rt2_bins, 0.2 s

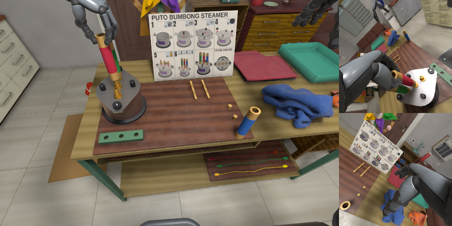R 495 -381 1162, 0 0 -100, 100 0 0, 96, tips 17 -13 122, 29 106 123, 6 107 125, -18 107 121. L 596 164 1111, 1 0 -100, 1 100 0, 21, tips 18 -27 123, 25 -62 125, 6 -66 125, -14 -58 121. Camera 126 -5 1326, 64 -4 -77, -6 -100 0

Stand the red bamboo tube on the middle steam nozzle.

0 128 128 128 128 128 128 0 128 128 128 128 128 128 128 128 128 128 128 128 129 127 125 128 128 128 238 128 128 128 128 128 128 128 128 128 128 128 128
